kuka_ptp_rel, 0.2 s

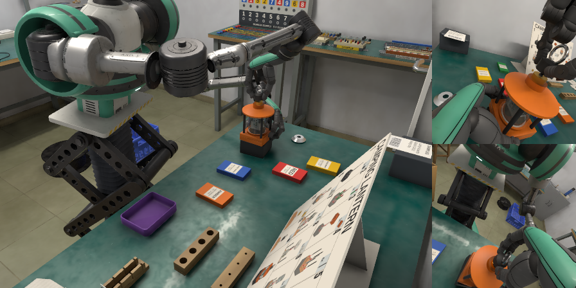R joints 95 0 -80 57 120 -103 -96, 442 88 188, -1 1 -100, -93 36 1, 18, tips 14 30 123, 24 64 125, 6 63 125, -10 43 56, -22 42 51. L joints 7 26 -3 110 80 -66 12, 446 104 60, -23 -82 -53, -96 28 0, 70, tips 15 -5 125, 23 -90 127, 6 -90 125, -10 -43 56, -22 -42 51. Torso joints 236. Base. Camera 615 -797 561, -28 81 -52, 95 32 -1

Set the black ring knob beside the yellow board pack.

R: PTP_REL {A1 -0.02, A2 -0.37, A3 0.10, A4 -0.66, A5 0.03, A6 -0.34, A7 -0.56}
R: GRIP(3.4)
L: PTP_REL {A1 -0.03, A2 0.02, A3 0.11, A4 -0.09, A5 0.17, A6 -0.05, A7 -0.14}
L: GRIP(55.8)
